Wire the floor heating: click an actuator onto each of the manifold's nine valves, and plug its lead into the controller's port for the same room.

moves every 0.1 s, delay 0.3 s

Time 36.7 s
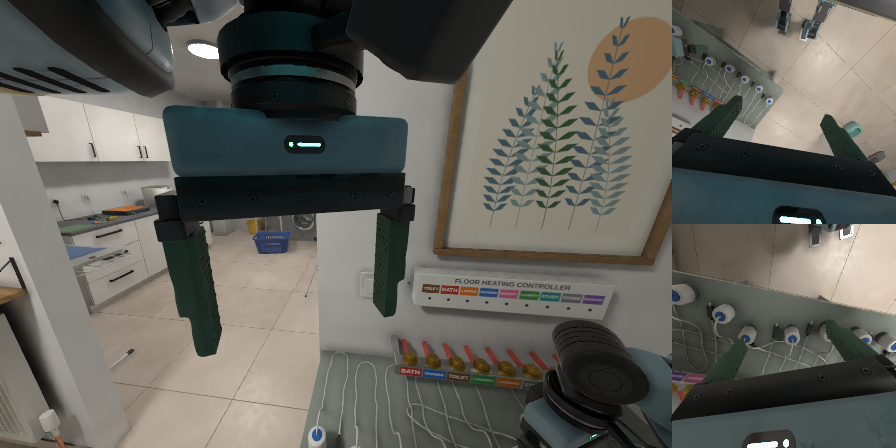C516 R580612310500600501404500471110e638573262 L493524285500600501404500471110e424492256 E483516

hold
R500496500 L500496498e500506509
R500486501501500500500e499493499 L501486497501500501500e503513520
R499479501502500501500e500485498 L501478497502500501500e507511520
R499479500e502475498 L501479499e509508513
R501485499e502472499 L500486501e507504507
R501493499498500499500e502474500 L499494504499500499500e503500501
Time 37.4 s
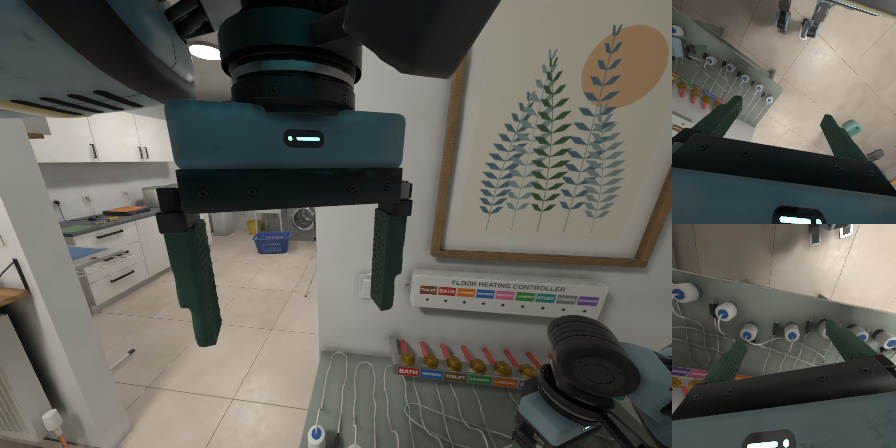C516 R578611313500600502404500471110e637575265 L492523286499600502404500471110e424498263 E483516

R500501499 L498501505498500499500
L498504504
hold
R500498501
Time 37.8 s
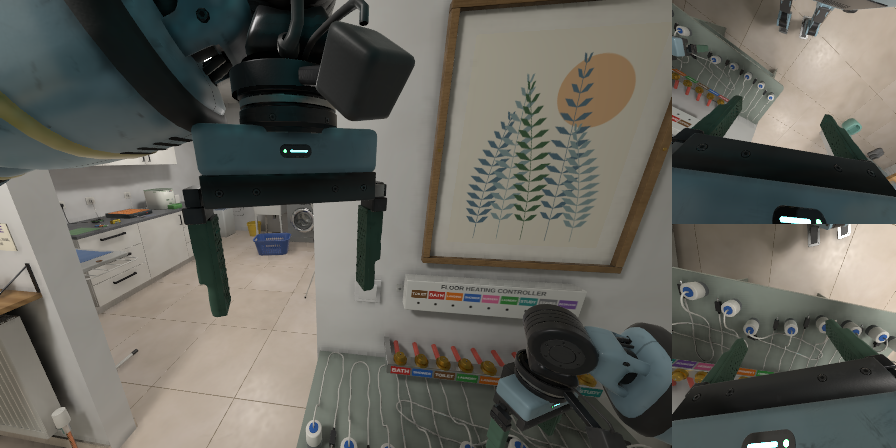C516 R576613321500600501404500471110e636571272 L490525295500600502404501471110e424507274 E483516

hold
B500499499
B500496497
B500492494
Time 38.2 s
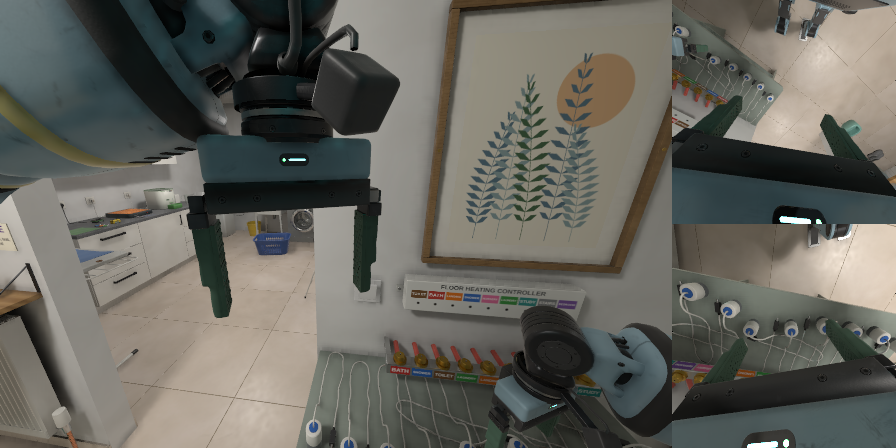C516 R576614320500600501404500471110e636570272 L490526295500600500404500471110e424508274 E483516

B500488491
B499485488
B499481485
L501500500 B499477483
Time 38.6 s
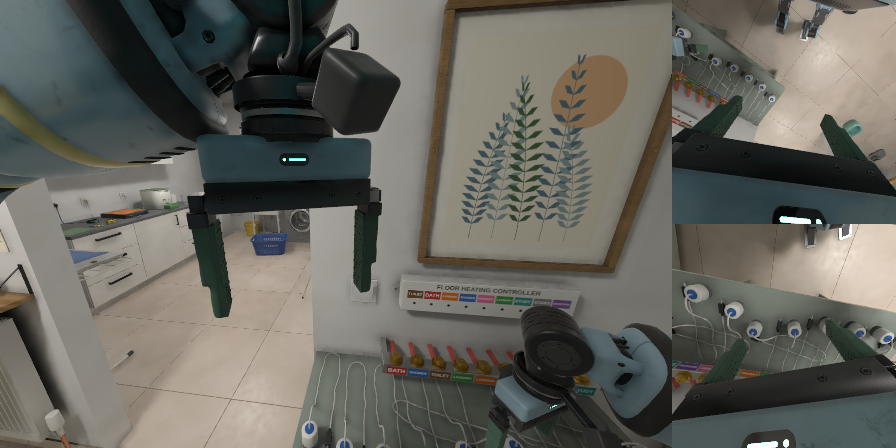C516 R577614320500600501404500471110e636570272 L490526295500600501404500471110e424507273 E483516

B499474480
B499472478
L501500500 B499469476
B499467474
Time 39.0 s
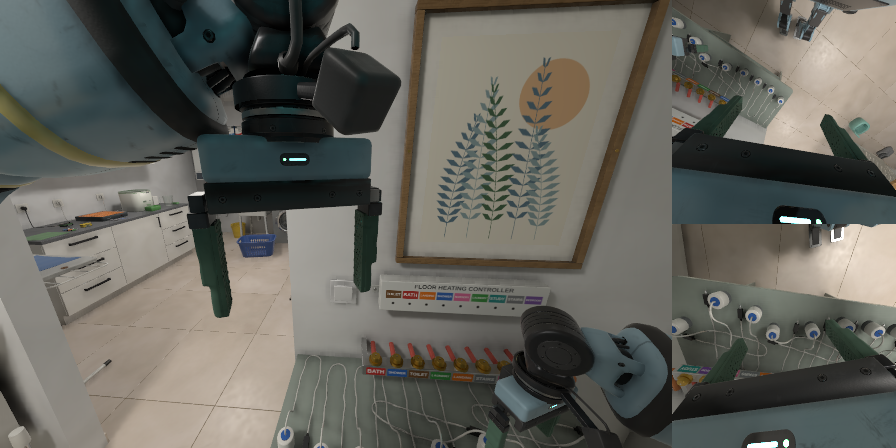C516 R576614320500600501404500471110e635570273 L490526295500600501404500471110e423507273 E483516

B499465473
B498464471
B498463471
B498463471
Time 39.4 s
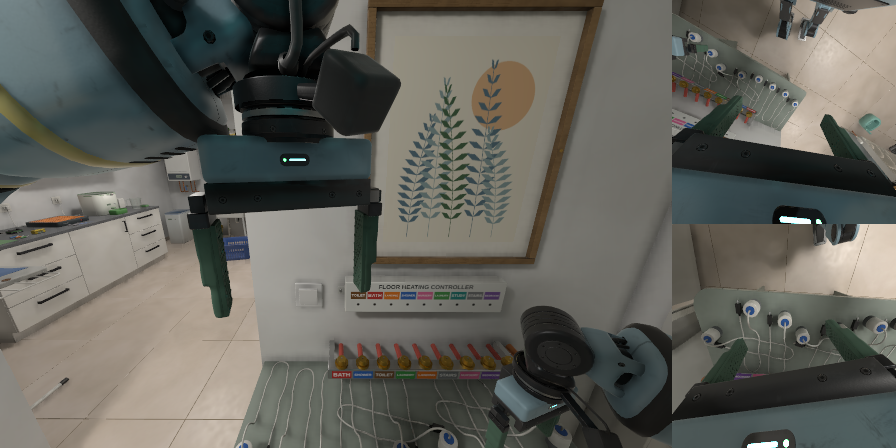C516 R576614320500600501404500471110e636570272 L490526295500600501404500471110e424507274 E483516

B499463471
B499463471
B498464472
B498465472
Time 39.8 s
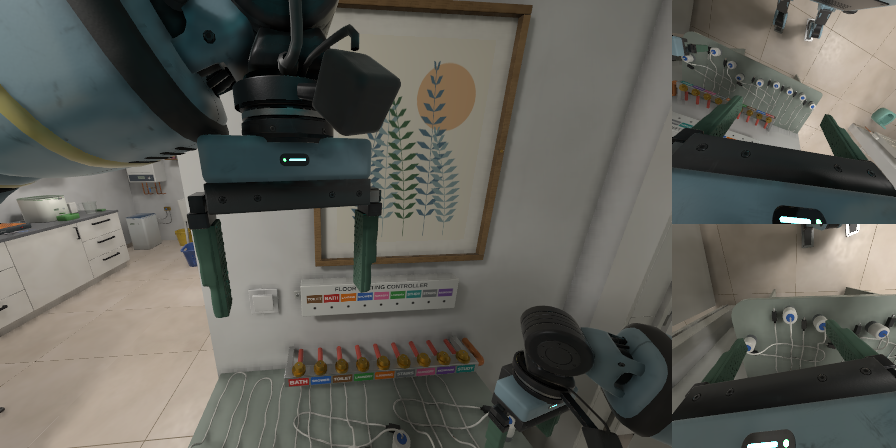C516 R576614320500600501404500471110e633570273 L490526295500600501404500471110e421507272 E483516

B499466474
B499468476
B499471478
B499475479
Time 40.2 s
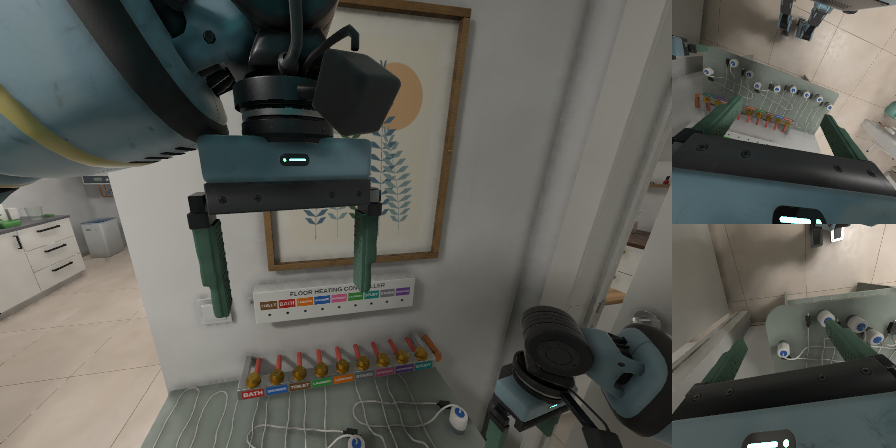C516 R576614320500600501404500471110e633570273 L490526295500600501404500471110e422507273 E483516

B499478482
B499480485
B500484488
B500488490
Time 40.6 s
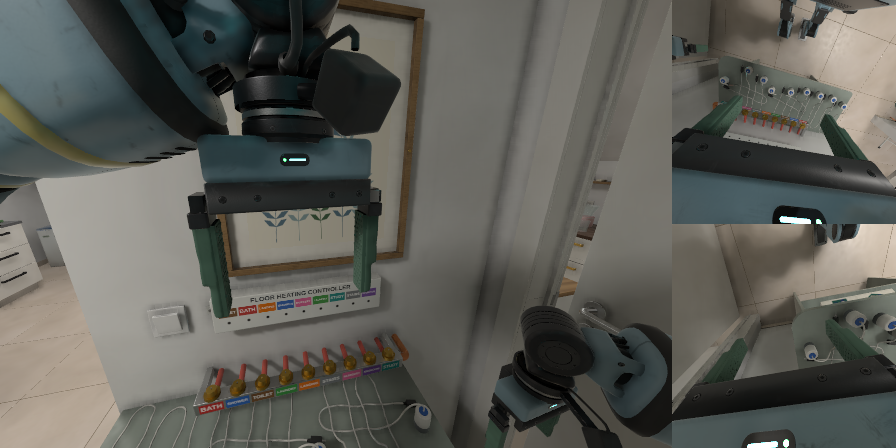C516 R576614320500600501404500471110e634570273 L490526295500600500404500471110e422507273 E483516

B500492493
B500496497
hold
hold
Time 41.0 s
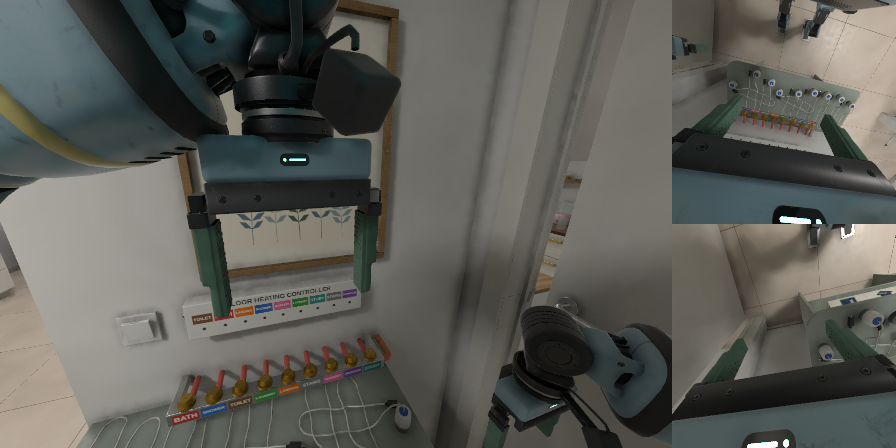C516 R576614320500600501404500471110e635570272 L490526295500600500404500471110e423507273 E483516

hold
hold
hold
L502506497495496492460e486502498
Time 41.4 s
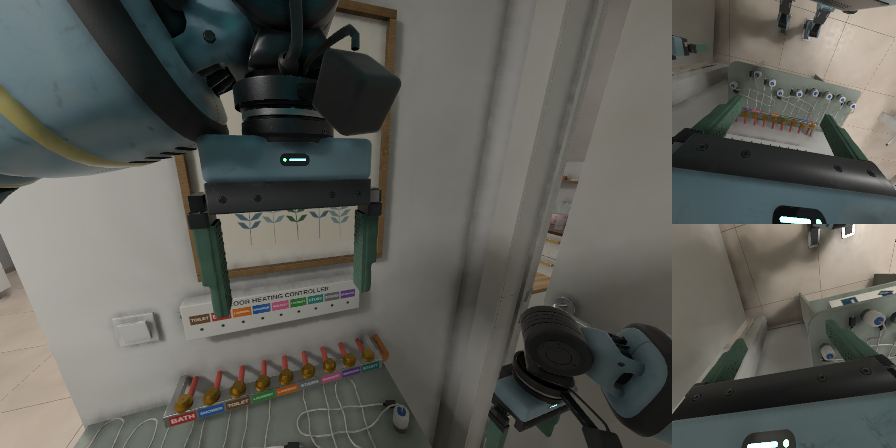C516 R576614320500600501404500471110e636570272 L490526295500600501404500471110e424507274 E483516

R498498501500501501460 L503512494488491483460e471507497
R485488506503505507460 L503513492482486476460e463521502
R471476512506511514460 L505510489477482472466
R461464515506515520471 L505504486473480472500
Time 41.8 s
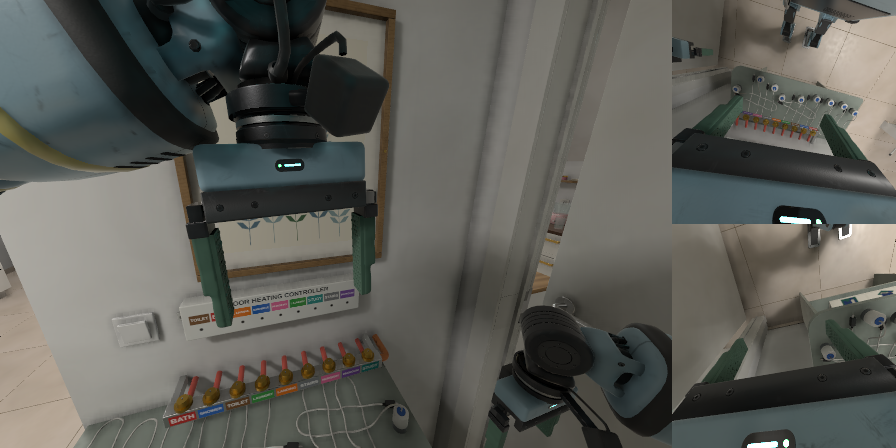C516 R576614320500600501404500471110e636570272 L490528294508600496406507467101e421508274 E483516

R455454515505517525500 L503499485469479474500
R452446512504518528500 L500493486466478476500
R452442508501517529500 L497489488464479479500e463540491
R453439502497515529500 L493486492462481481500e466537487
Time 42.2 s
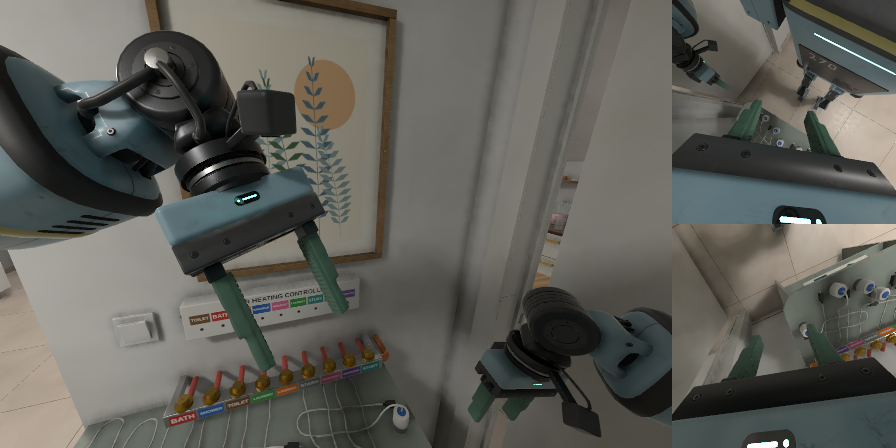C516 R563601325477597510403478488061e635570274 L492531289551581471426524437060e405521275 E483516

R455438497493514529500e486508523 L491485496461482483500e469536485
R456442493490511526500e479514531 L489485501462484486500e473533484
R457449490488508523500e475512535 L488486504463486488500e476528483
R459458490487507517500e471504537 L488488506467488490500e480522483
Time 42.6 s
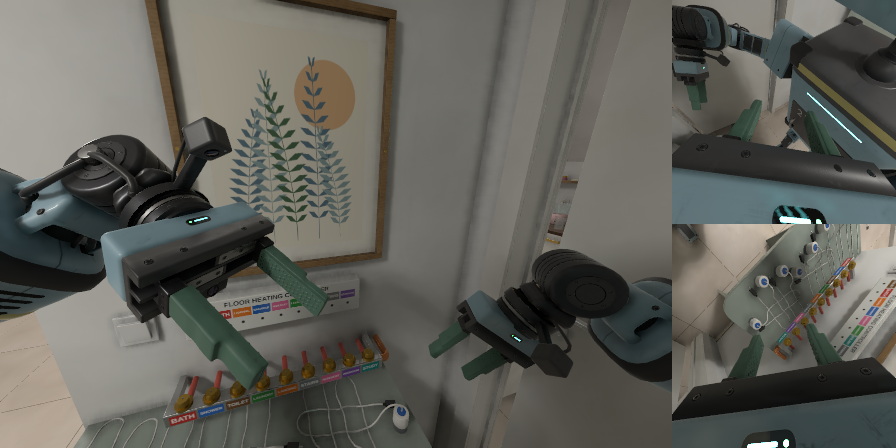C516 R545579328446582519417444508061e632570281 L491527285579545459452504412060e389539271 E483516

R460470490487505509500 L489491508471490492500e484519484
R460476492488504504500 L489491510473491492500e486515485
R459485500493507497500 L488493513471491492500e486515484
R457495510500511489500 L487494516469491492500e487514483
